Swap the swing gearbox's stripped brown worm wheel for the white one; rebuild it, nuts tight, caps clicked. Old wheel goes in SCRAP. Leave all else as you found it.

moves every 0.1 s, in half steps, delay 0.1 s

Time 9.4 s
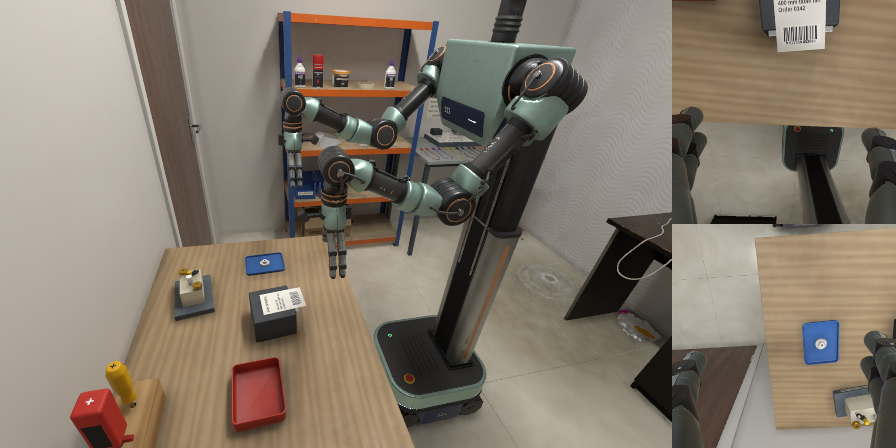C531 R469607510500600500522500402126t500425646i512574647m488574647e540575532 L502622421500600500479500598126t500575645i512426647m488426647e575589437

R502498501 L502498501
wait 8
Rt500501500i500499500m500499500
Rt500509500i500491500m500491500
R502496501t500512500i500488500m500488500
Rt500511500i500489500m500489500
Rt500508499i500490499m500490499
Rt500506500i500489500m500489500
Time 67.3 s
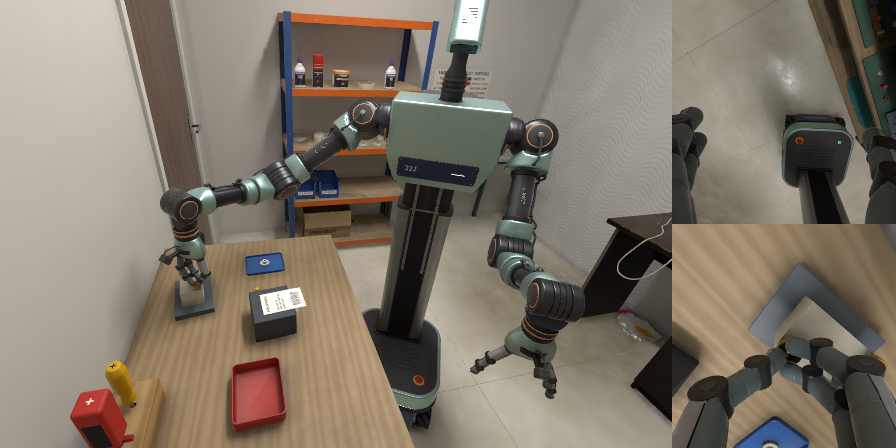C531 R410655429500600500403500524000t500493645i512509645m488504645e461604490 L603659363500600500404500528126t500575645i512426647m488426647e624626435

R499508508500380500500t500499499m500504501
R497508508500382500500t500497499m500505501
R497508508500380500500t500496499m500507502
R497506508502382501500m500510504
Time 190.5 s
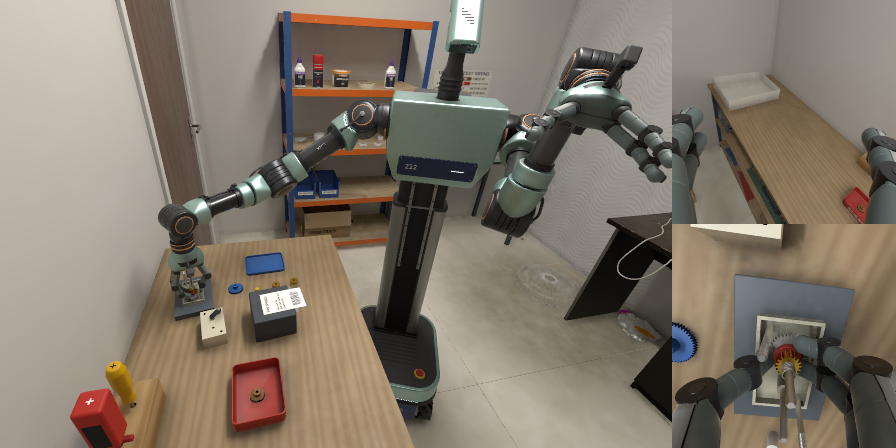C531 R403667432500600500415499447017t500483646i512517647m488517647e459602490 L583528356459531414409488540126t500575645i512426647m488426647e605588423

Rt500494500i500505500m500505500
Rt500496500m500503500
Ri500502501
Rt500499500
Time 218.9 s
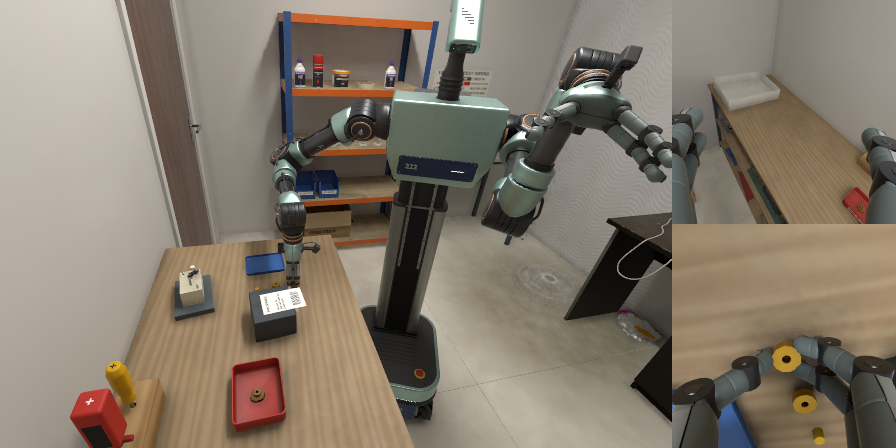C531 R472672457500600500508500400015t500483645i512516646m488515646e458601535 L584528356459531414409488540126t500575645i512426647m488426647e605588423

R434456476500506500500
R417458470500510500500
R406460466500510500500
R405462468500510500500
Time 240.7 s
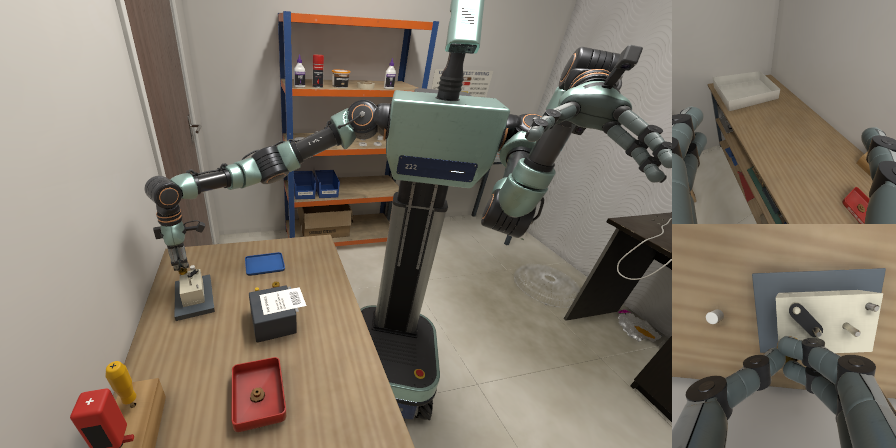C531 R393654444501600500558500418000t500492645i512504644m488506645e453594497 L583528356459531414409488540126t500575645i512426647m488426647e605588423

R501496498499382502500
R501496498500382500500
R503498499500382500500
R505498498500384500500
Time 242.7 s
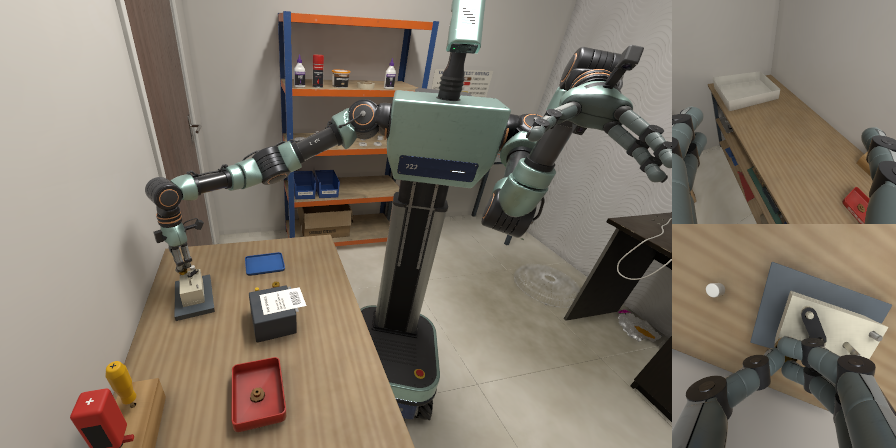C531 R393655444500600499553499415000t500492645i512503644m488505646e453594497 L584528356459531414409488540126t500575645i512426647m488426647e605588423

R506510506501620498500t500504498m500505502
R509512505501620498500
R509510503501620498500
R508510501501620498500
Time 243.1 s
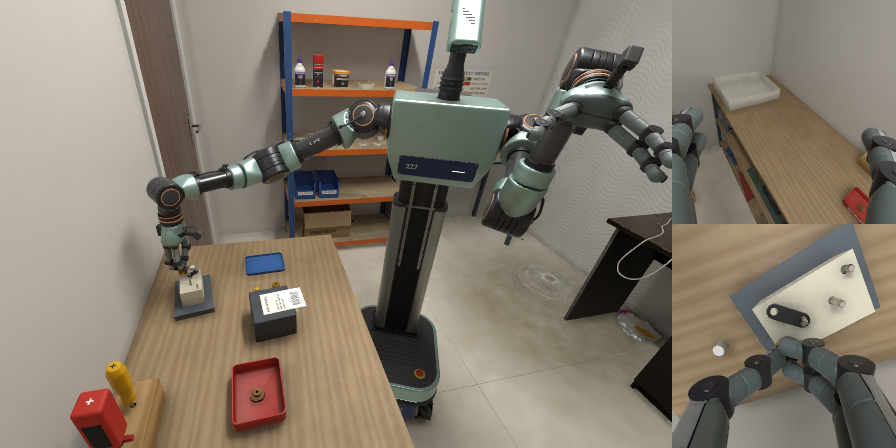C531 R393655444499600500470499404000t500493645i512503644m488506646e453595498 L584528357459531414409488540126t500575645i512426647m488426647e605588423

R508510501501620498500
R506510500501616498500
R507510498501618498500
R505510498499618497500
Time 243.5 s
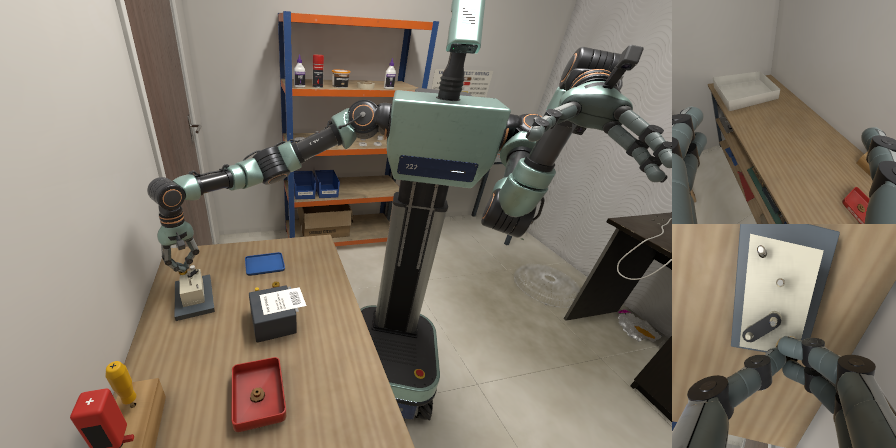C531 R394655444499600500409499459000t500493645i512504644m488506646e453595497 L584528356459531414409488540126t500575645i512426647m488426647e605588423

R505510498499620497500
R503510497501618498500
R503510497501620498500
R501510498500620500500
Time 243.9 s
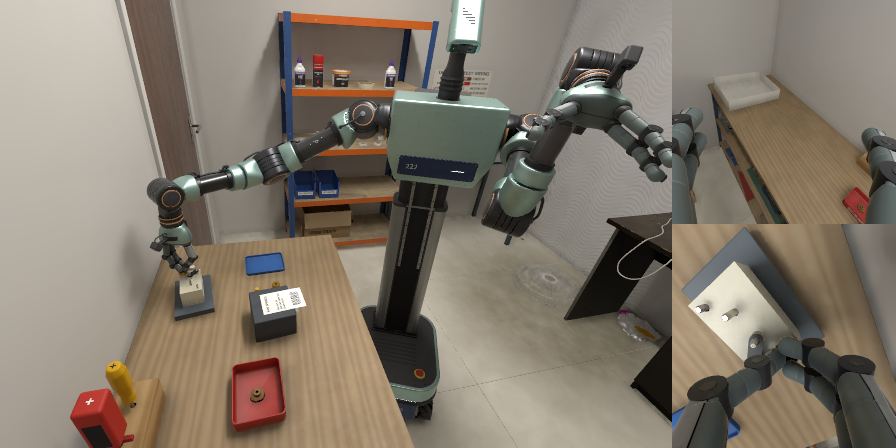C531 R394655443500600501409500542000t500493645i512504644m488506646e453595496 L584528357459531414409488540126t500575645i512426647m488426647e605588423

R501510498498622499500
R500508500498624499500
R498500499500620500500
R500492500500598500500
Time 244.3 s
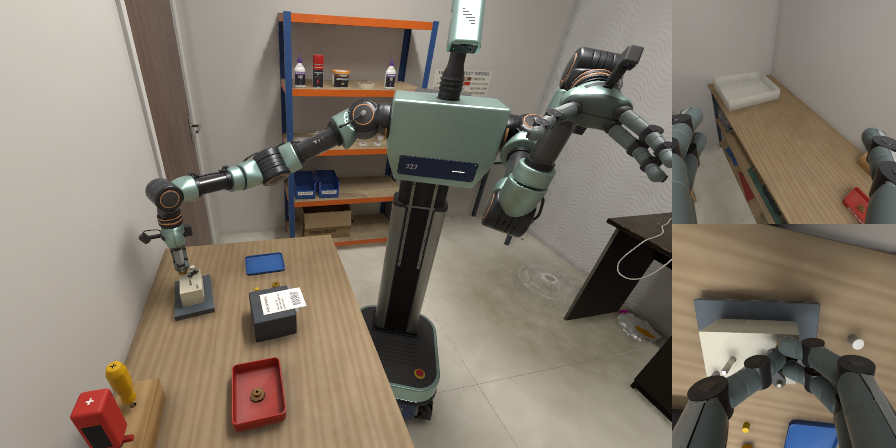C531 R393655442500600500475500597000t500493645i512504644m488506646e453595494 L584528357459531414409488540126t500575645i512426647m488426647e605588423

R504492501500512500500t500499500m500500499
R505494504500428500500m500497497
R507494505500386500500m500498498
R509494505499378502500
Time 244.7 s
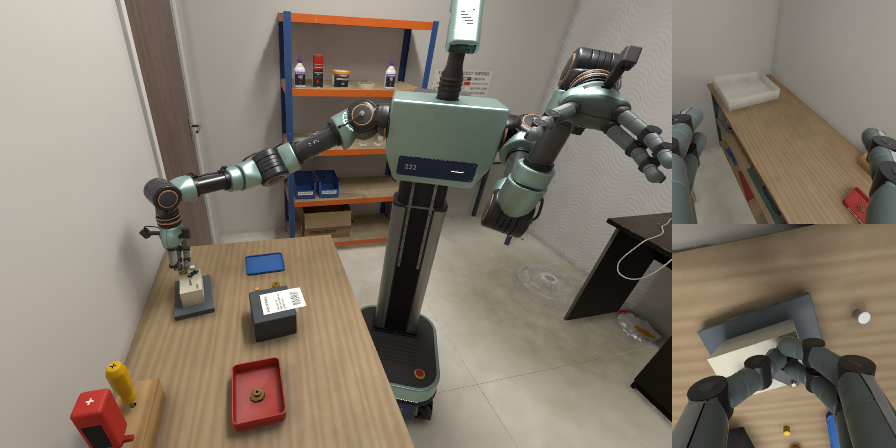C531 R393654442500600500469500595000t500493645i512504645m488506645e453595495 L583528356459531414409488540126t500575645i512426647m488426647e605588422

R509496505497376501500
R506498506498376499500
R504498508500380500500
R504496508500382500500
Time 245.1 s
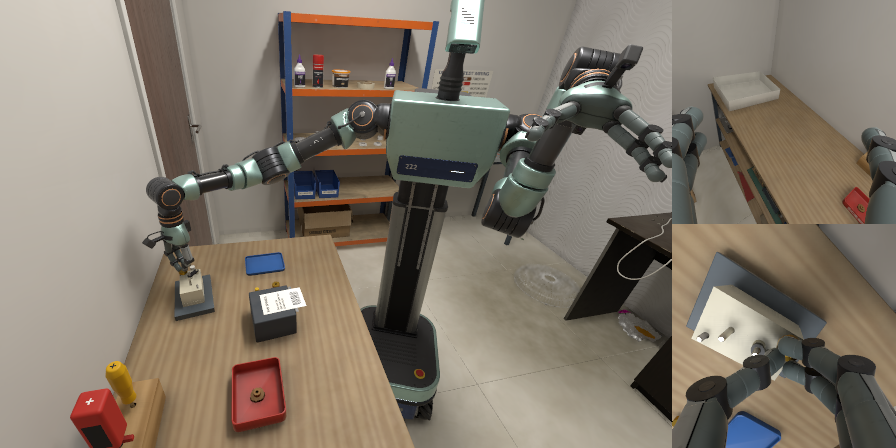C531 R394654443500600500406500535000t500492645i512504644m488506645e453595498 L583528356459531414409488540126t500575645i512426647m488426647e605588423

R504496508500384500500
R502496507500382500500
R502496507500384500500
R501496504500384500500
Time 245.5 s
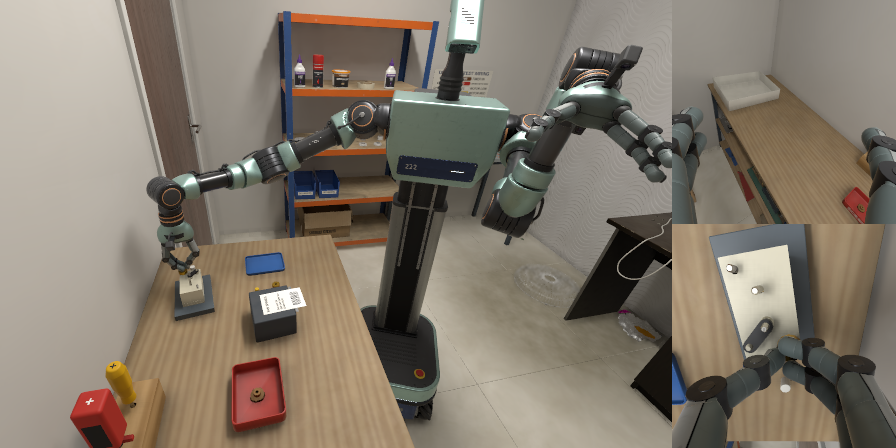C531 R394654444500600500412500453000t500492645i512504644m488506645e452595499 L583528356459531414409488540126t500575645i512426647m488426647e605588423

R501498504500382500500
R499498504500382500500
R499496504499382502500
R499496502499384502500
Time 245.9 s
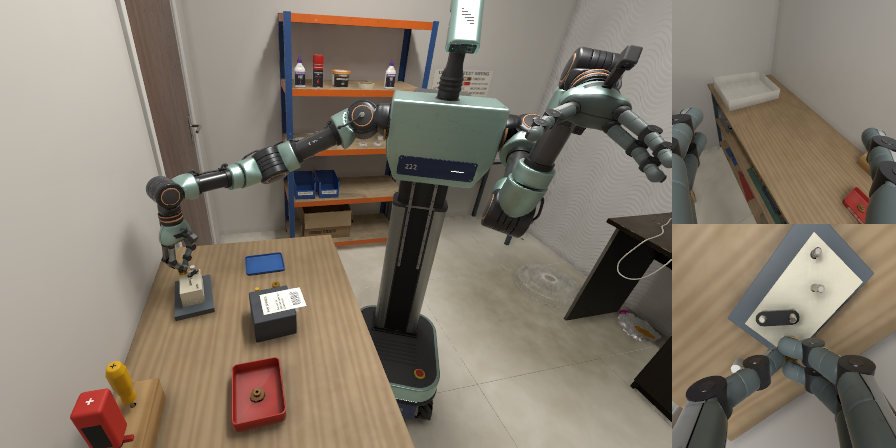C531 R393654444500600500476500403000t500492645i512504644m488506645e452594498 L583528356459531414409488540126t500575645i512426647m488426647e605588423

R499498504500382500500
R499498502500384500500
R500498500500382500500
R501496498500384500500
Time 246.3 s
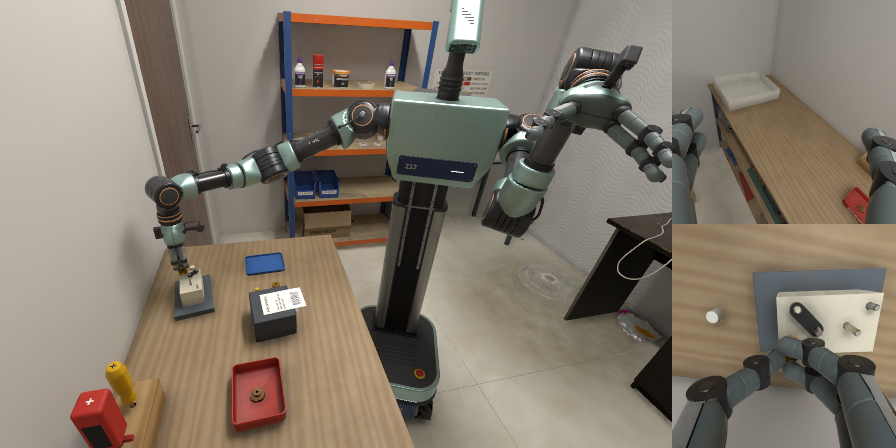C531 R392654444500600500558500418000t500492645i512504644m488506645e452594497 L583528356459531414409488540126t500575645i512426647m488426647e605588423

R501496498500384500500
R501496498500382500500
R503498499499382502500
R503498497499384502500
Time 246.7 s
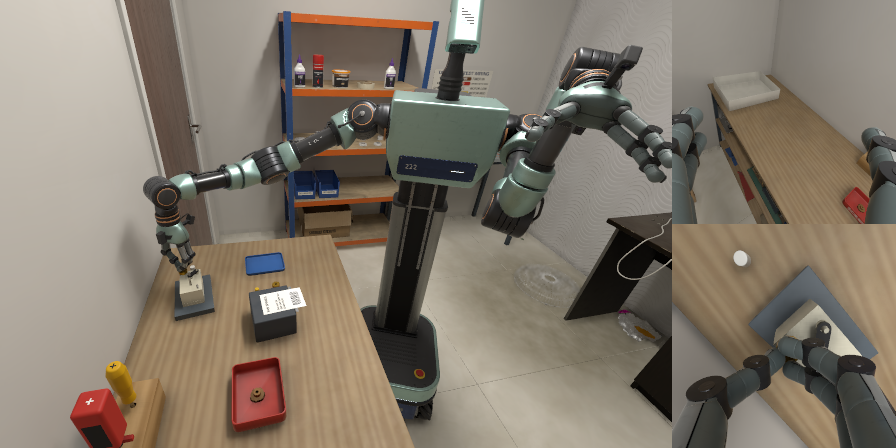C531 R392654443501600500599499490000t500492645i512504644m488506645e453594495 L583528356459531414409488540126t500575645i512426647m488426647e605588423

R504498499500398500500
R504498499500438500500
R504498501
hold
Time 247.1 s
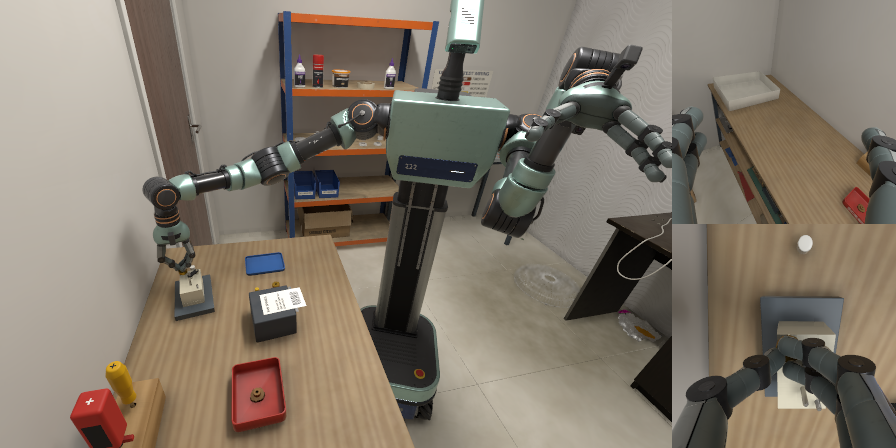C531 R392654443500600500589500546000t500492645i512504644m488506645e453594495 L583528356459531414409488540126t500575645i512426647m488426647e605588423

hold
R502506505500550500500
R504514508500598500500
R504510508500618500500
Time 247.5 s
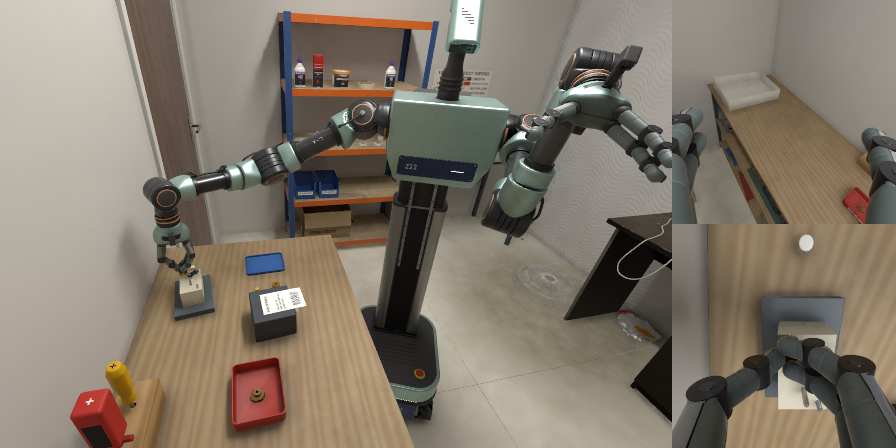C531 R392655443500600500597500524000t500492645i512504644m488506645e453594495 L584528356459531414409488540126t500575645i512426647m488426647e605588423

R504508508500618500500t500501500m500501501
R504508508500618500500m500502502
R504508506501618498500t500502500m500503503
R506508506501620498500m500504504
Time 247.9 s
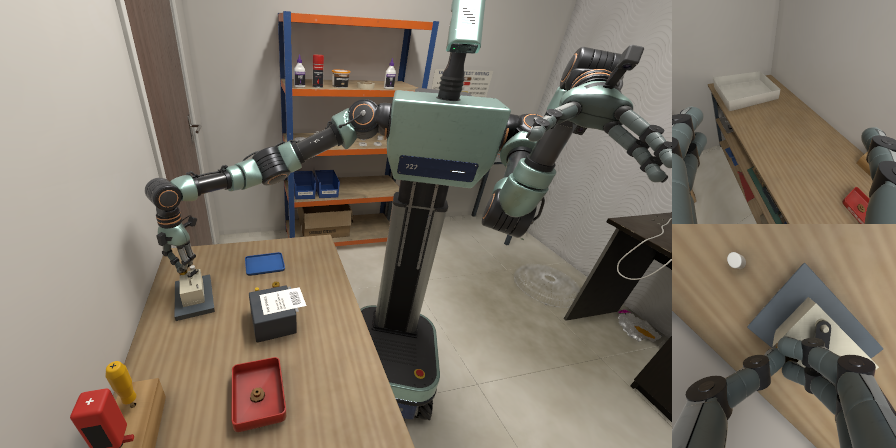C531 R392655444499600500583500444000t500492645i512503644m488505645e453594496 L584528356459531414409488540126t500575645i512426647m488426647e605588423

R507508505501620498500t500502500
R509508505500620500500t500502499m500506504
R509510505501618498500
R509510505501618498500
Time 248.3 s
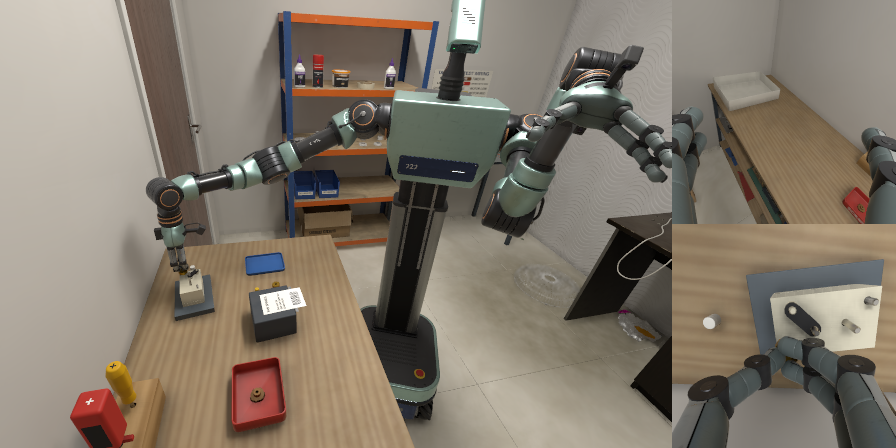C531 R393655444499600500511500401000t500493645i512503644m488505646e453595498 L584528356459531414409488540126t500575645i512426647m488426647e605588423

R508510503501616498500
R508510501501618498500t500500499m500502500
R508510501501618498500m500503499
R508510501501620498500m500504499
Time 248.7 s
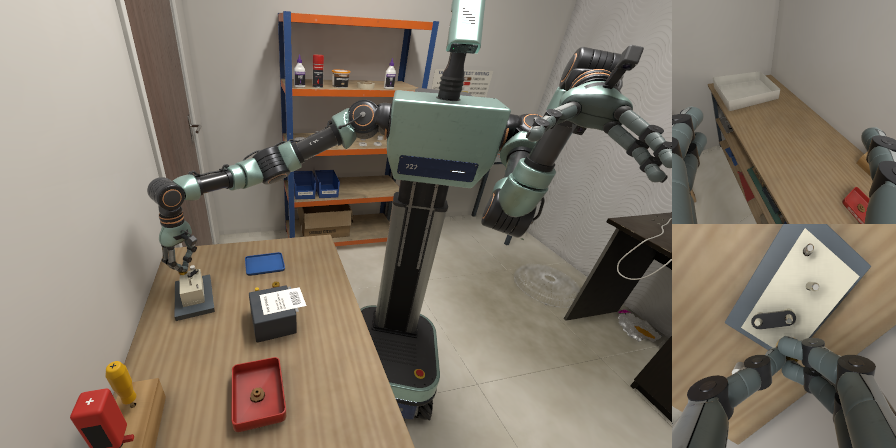C531 R394655444499600500434499425000t500493645i512503644m488505645e453595498 L584528356459531414409488540126t500575645i512426647m488426647e605588423

R507508498499620497500
R505506498499618497500t500500501m500503502
R505506498500618500500t500500502m500502504
R503506497500620500500m500499503
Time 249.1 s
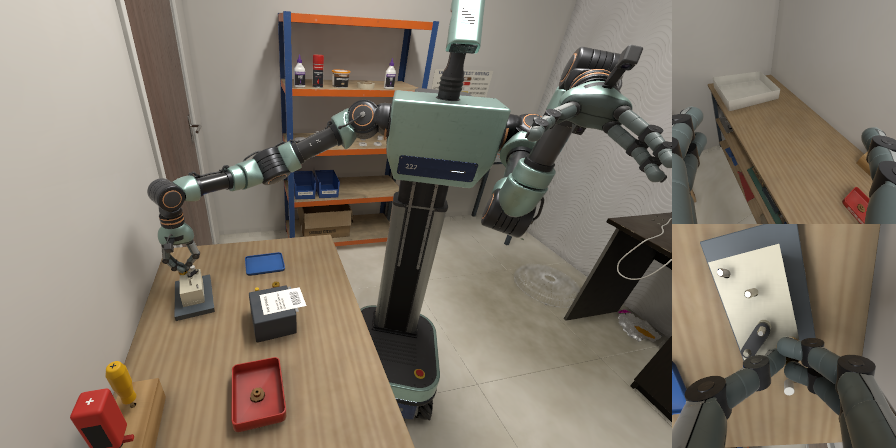C531 R394655443500600500400500500000t500493644i512503644m488507644e453595497 L584528357459531414409488540126t500575645i512426647m488426647e605588423

R503508497500622500500t500500502m500497503
R501508496499624497500m500498503
R501510498499626497500
R501508498500624500500t500501498m500502499
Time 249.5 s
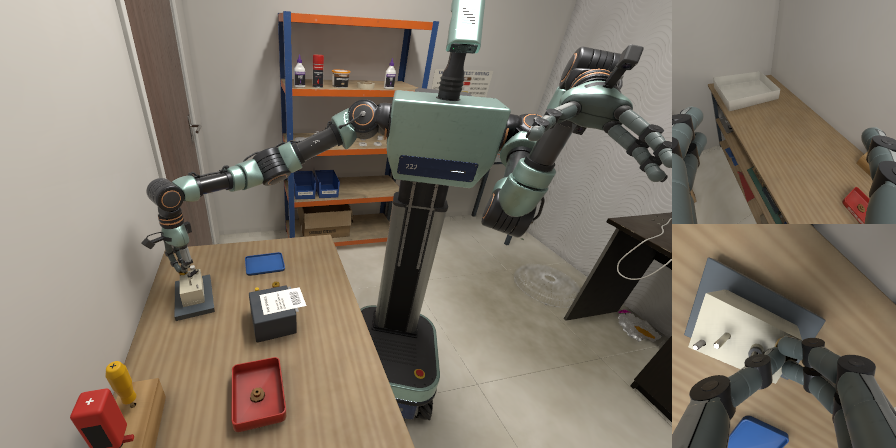C531 R394655443500600500436500577000t500492647i512504644m488504647e453595495 L584528357459530414409488540126t500575645i512426647m488426647e605588423

R501502498500620500500t500502495m500504497
R501494498500596500500t500503493m500509498
R502490501500512500500t500503493m500507498
R506488502500428500500t500501499m500502500
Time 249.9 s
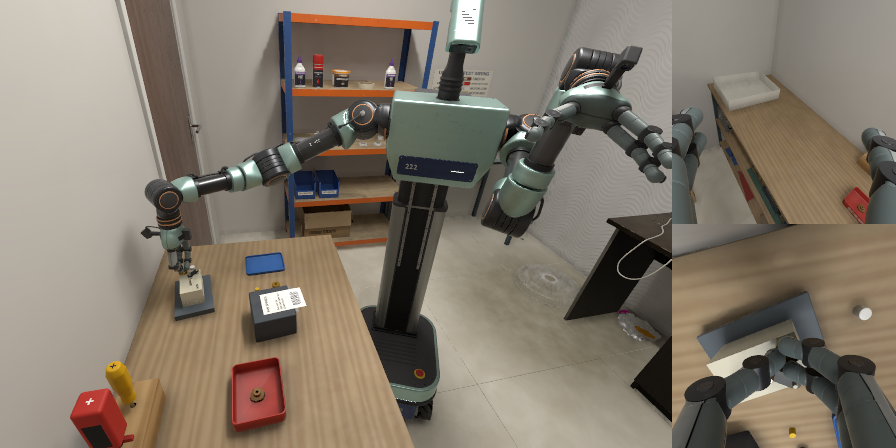C531 R393655442500600500503500600000t500493642i512504644m488509644e453595495 L583529356459531414409488540126t500575645i512426647m488426647e605588423

R509492505498386499500t500499503m500497501
R509494505497378501500t500499505m500495502
R506498506499376502500
R506498506500378500500
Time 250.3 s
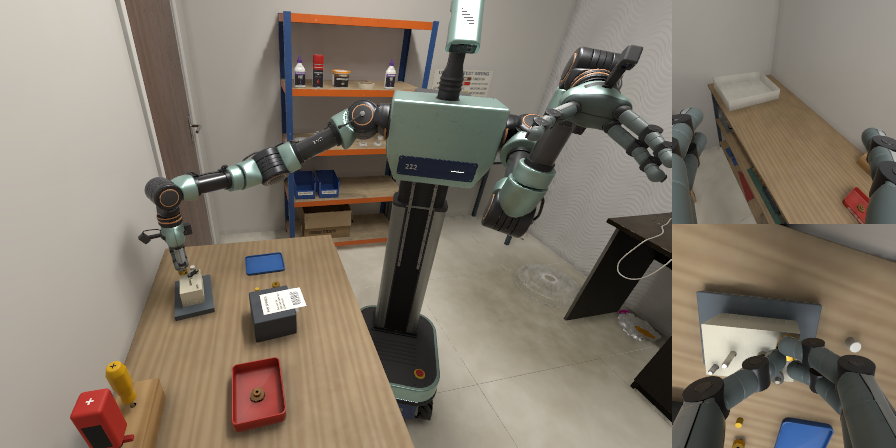C531 R394654442500600500431500573000t500493644i512504645m488508645e453595497 L584528357459531414409488540126t500575645i512426647m488426647e605588423

R506498506500376500500
R504496506500382500500
R504496508500382500500
R502496507500384500500
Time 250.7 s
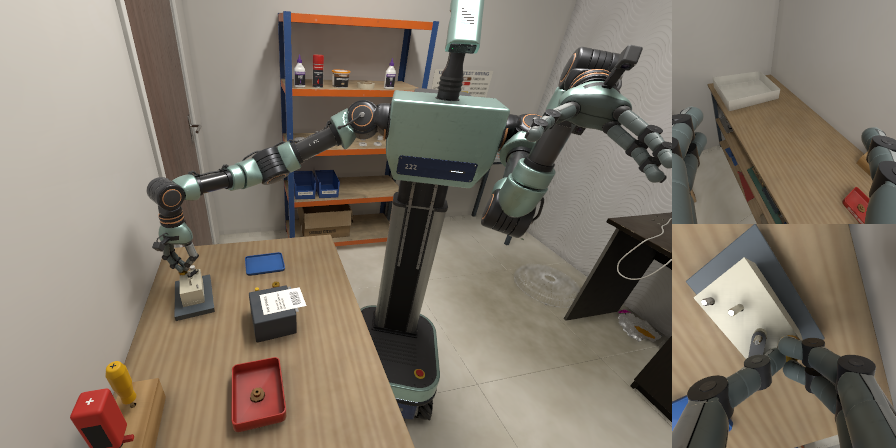C531 R394654443500600500400500494000t500493645i512504645m488506646e453595498 L583528356459531414409488540126t500575645i512426647m488426647e605588423

R500498506500382500500
R500498506500380500500
R501498504500384500500
R499496504500382500500
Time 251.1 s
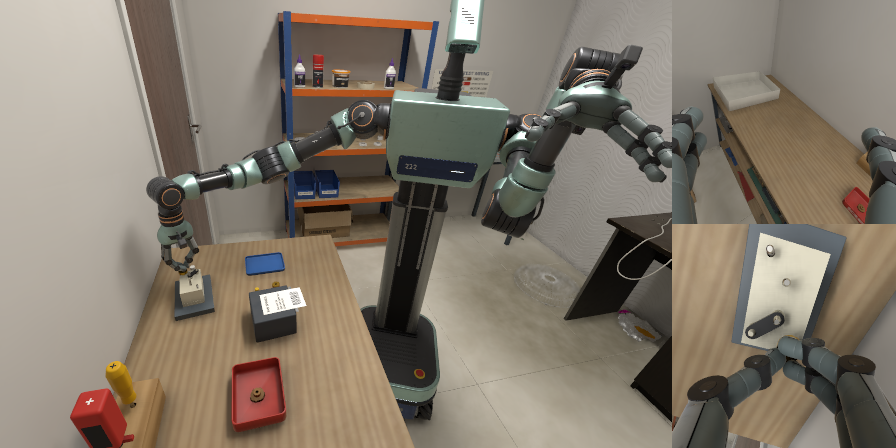C531 R394654444500600500439500421000t500493645i512504645m488506646e452595499 L583528356459531414409488540126t500575645i512426647m488426647e605588423

R499496504500382500500
R499496504500382500500
R499498504500384500500
R500498500500384500500
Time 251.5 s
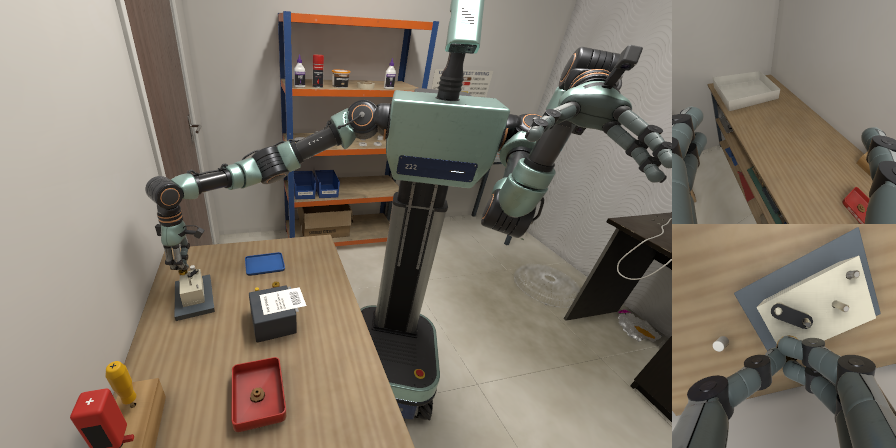C531 R393654444500600500519500402000t500493645i512504645m488506646e452594497 L583528356459531414409488540126t500575645i512426647m488426647e605588423

R500496500498382499500
R501496498498382499500
R501496498499384502500
R501498498499382502500
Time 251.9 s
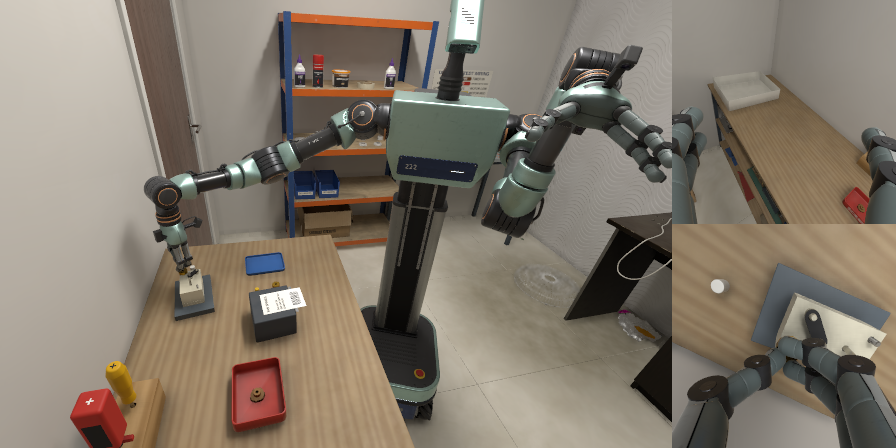C531 R392654444501600500586499449000t500493645i512504645m488506646e453594496 L583528356459531414409488540126t500575645i512426647m488426647e605588423

R503498499499382502500
R503498497500382500500
R505498498500396500500
R504498499500438500500
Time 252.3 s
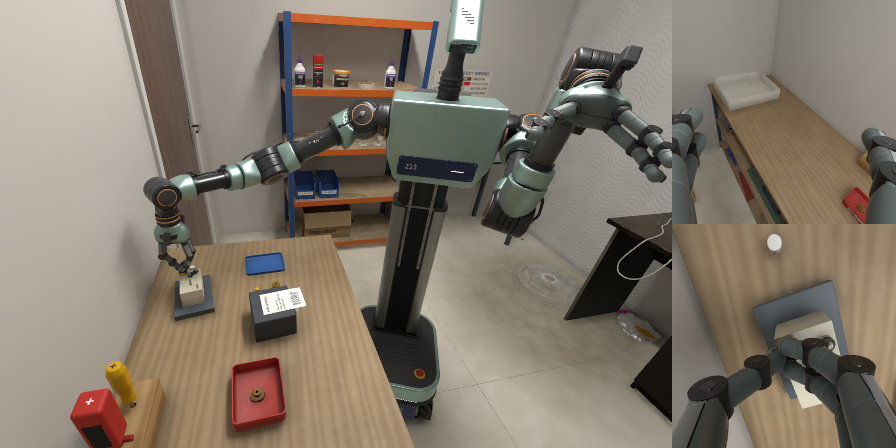C531 R392654443501600500595500530000t500493645i512504645m488506646e453594494 L583528356459531414409488540126t500575645i512426647m488426647e605588423

hold
hold
R502504505500550500500
R502512507500598500500
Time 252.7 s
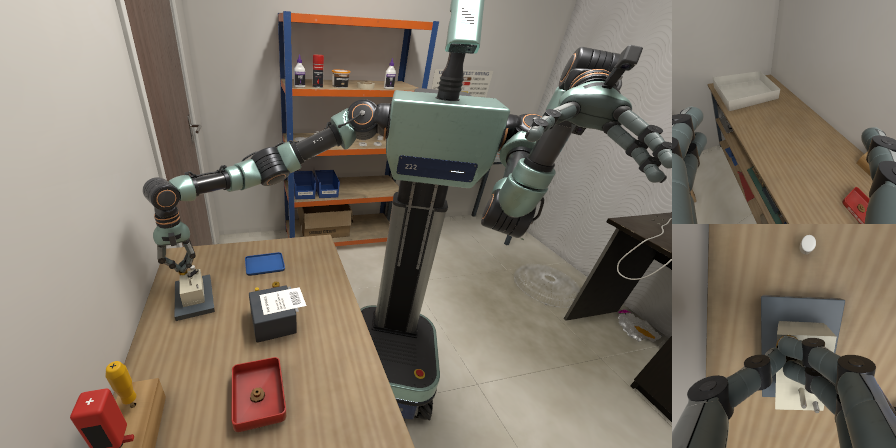C531 R392654443500600500590500544000t500493645i512504645m488506646e453594494 L583528356459531414409488540126t500575645i512426647m488426647e605588423

R504510508500620500500
R504508508500618500500
R504508508500620500500t500500499m500501501
R504508506500620500500m500502502
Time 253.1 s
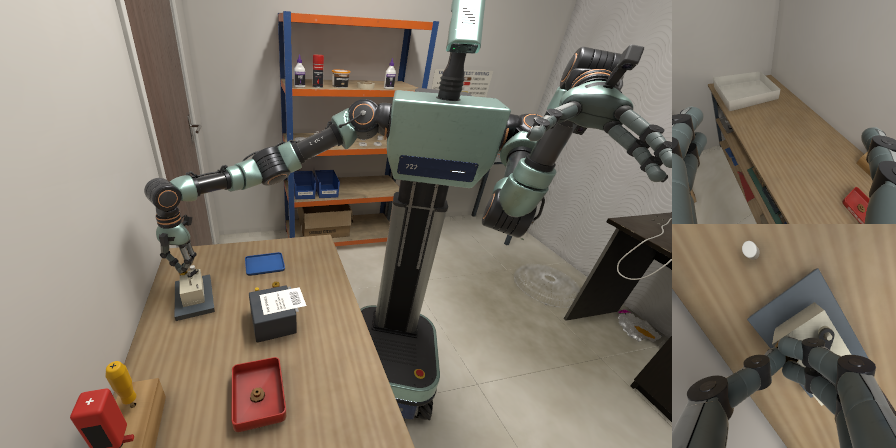C531 R392655444500600499593500462000t500493645i512504645m488506645e453594496 L584528356459531414409488540126t500575645i512426647m488426647e605588423

R506508506501620498500t500501499
R506506506501620498500m500503503
R506506506501618498500t500502499
R507508505501618498500
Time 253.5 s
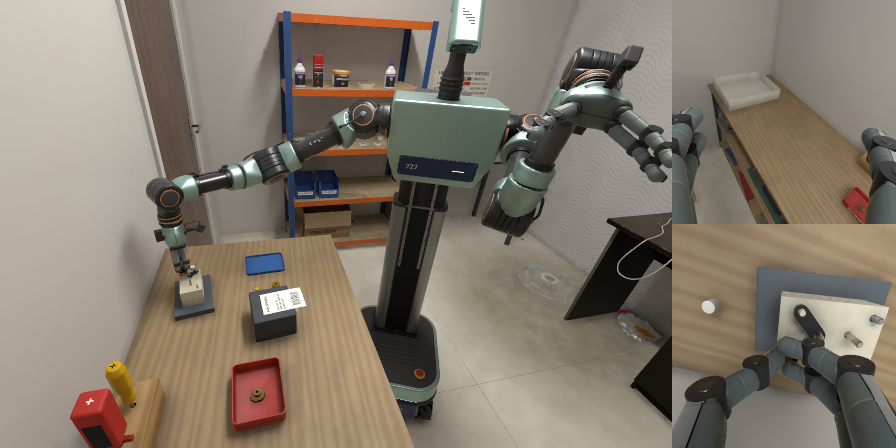C531 R393655444500600499532499405000t500492644i512503644m488505645e453595498 L584528356459531414409488540126t500575645i512426647m488426647e605588423

R509508505501618498500
R509508503503616499500
R508508503501618498500
R508508501501618498500t500500501m500501500
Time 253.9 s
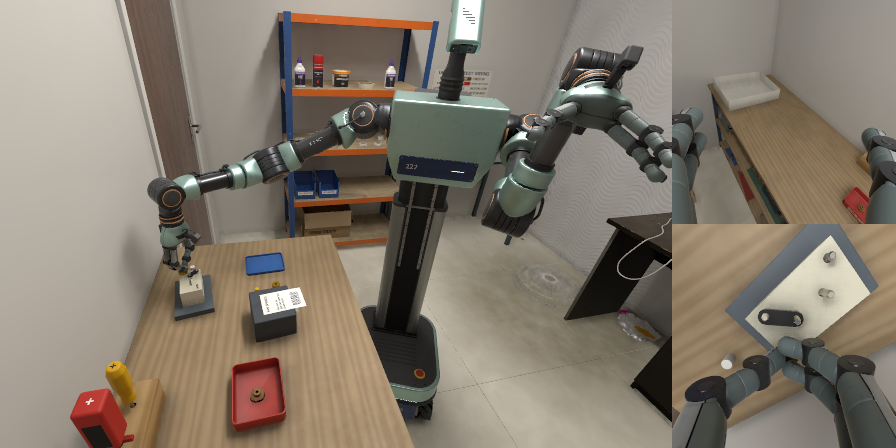C531 R394655444499600500451500413000t500492644i512503644m488506645e453595498 L584528357459531414409488540126t500575645i512426647m488426647e605588423

R506508500501618498500
R506508500501616498500m500502500
R506506500499618497500
R505506498498620499500t500501500m500502502
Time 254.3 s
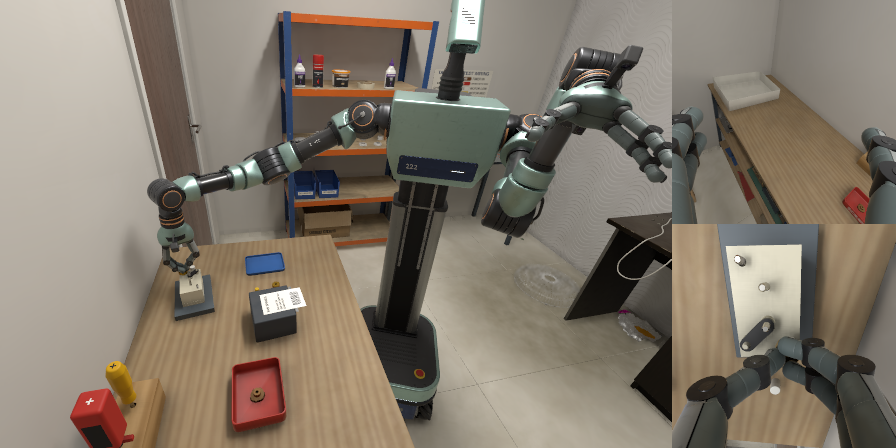C531 R394655443500600500402500479000t500493645i512503644m488506645e453595497 L584528356459531414409488540126t500575645i512426647m488426647e605588423

R503506497500620500500
R503506499501618498500m500501503
R503508499501622498500m500501503
R501508498500624500500t500501499
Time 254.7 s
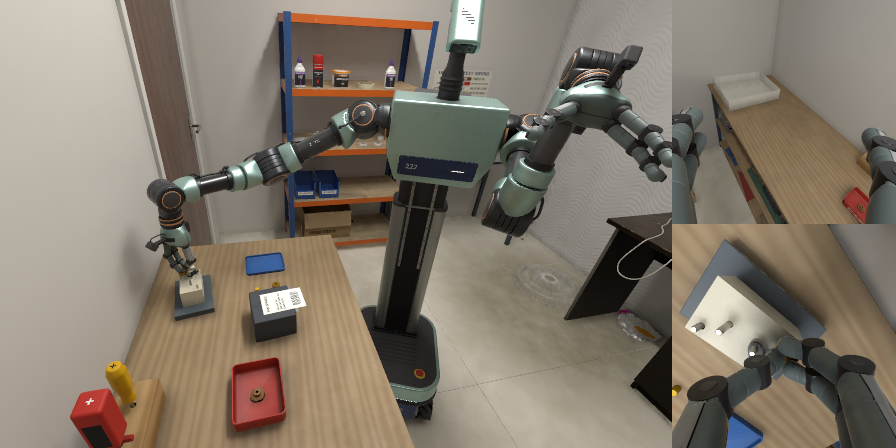C531 R394655443500600500421500561000t500492645i512504644m488506645e453595495 L584528357459531414409488540126t500575645i512426647m488426647e605588423

R501506498498622499500
R500498500498624499500
R500492500500598500500
R504492499500516500500m500500498
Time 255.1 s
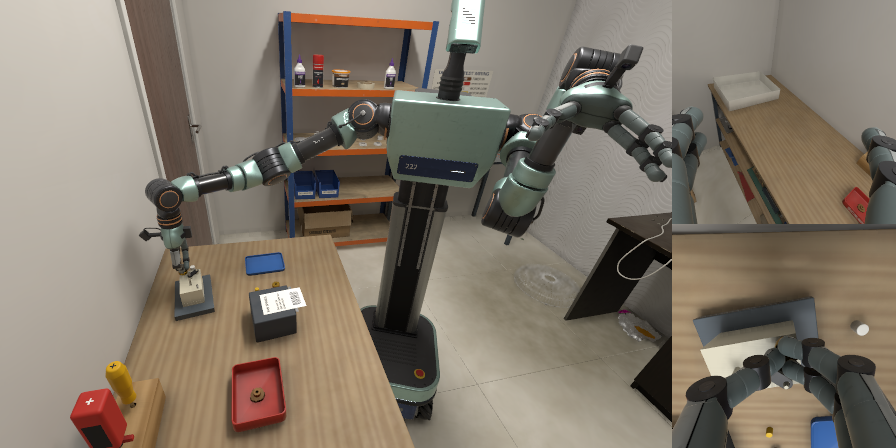C531 R393655443500600500495500600000t500493644i512504644m488507647e453595495 L584528357459531414409488540126t500575645i512426647m488426647e605588423

R506494500500434500500m500499496
R509494505500394500500t500500501m500499497
R509494505498384499500t500500501m500501500
R506496506498384499500t500501500m500500501
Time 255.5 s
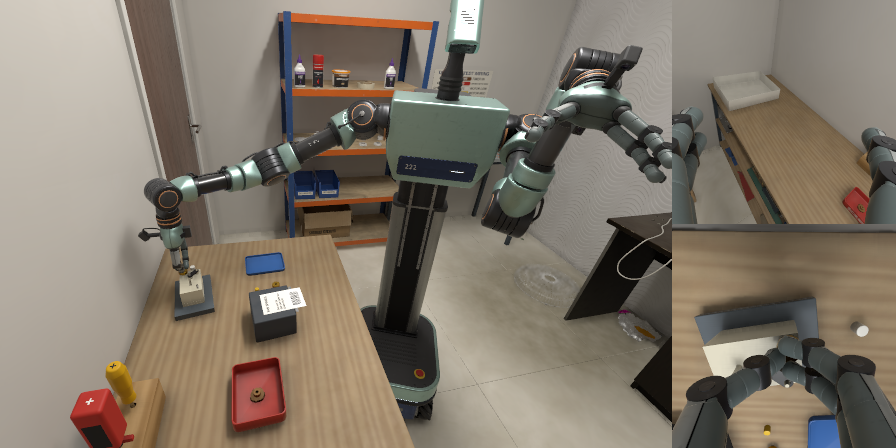C531 R394654442500600501453500588000t500493645i512504644m488506644e453595496 L584528356459531414409488540126t500575645i512426647m488426647e605588423

R504498506499384502500t500500499m500500501
R504498506499384502500
R504496506500386500500
R504496506500386500500
